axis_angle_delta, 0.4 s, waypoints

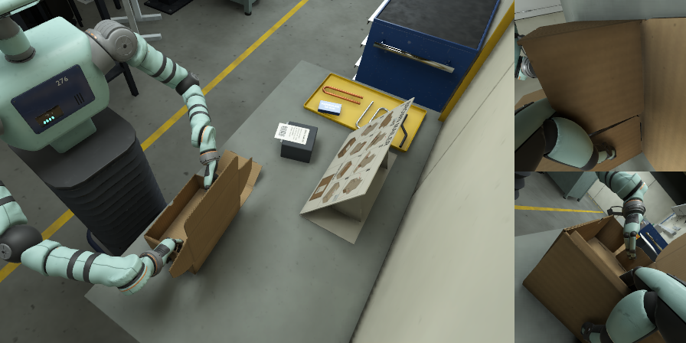R 513 -55 855, -3 13 -99, -17 98 13, 19, tips 13 26 103, 18 57 105, 3 58 105. L 504 193 871, 82 15 -55, -18 98 0, 0, tips 12 -34 104, 18 -42 104, 7 -43 104. Base. Camera 926 -173 1773, -36 45 -81, 77 64 1

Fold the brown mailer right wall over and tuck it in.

right position: 0.0 0.0 -0.3; rotation: 0.45 0.86 -0.22 0.1; gripper: 0.1; thumb: 0.1 1.4 -0.4; index: -0.1 -1.1 -0.3; middle: 0.0 -0.5 -0.1
left position: 0.0 0.1 -0.1; rotation: 0.62 -0.78 0.00 0.3; thumb: 0.6 -3.6 -2.3; index: -0.3 2.2 -1.4; middle: -0.3 1.1 -0.6
base: 0.0 0.0 0.0
